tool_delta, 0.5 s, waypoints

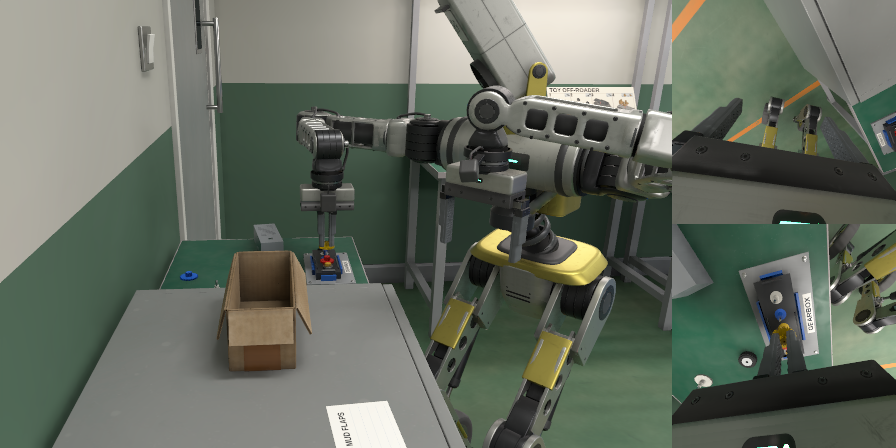R -16 431 1200, 0 100 0, 100 0 10, 9. L 226 314 864, 0 100 0, -73 0 69, 110. Base. Camera 503, 0 31 95, 100 -1 0

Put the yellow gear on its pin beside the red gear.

R499500507500500500491 L500500500 B500500500
